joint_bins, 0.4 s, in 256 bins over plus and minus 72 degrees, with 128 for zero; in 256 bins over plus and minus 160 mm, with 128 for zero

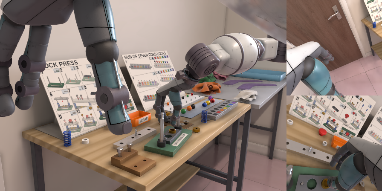R joints 134 54 -98 121 55 -86 92, 735 -215 75, 0 0 -100, 92 -38 0, 30, tips 21 33 154, 34 84 154, 9 83 154. L joints 132 85 -63 123 85 -88 37, 598 428 306, 0 0 -100, -100 0 0, 119, tips 22 14 152, 30 -130 154, 6 -130 154. Torso joints 270. Base. Camera 396 625 387, 45 -86 -24, -88 -47 2

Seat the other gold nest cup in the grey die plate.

129 121 128 111 132 116 143 68 128 128 128 128 128 128 128 128 128 128 128 128 128 128 128 128 255 128 128 128 128 128 128 128 128 128 128 128 128 128
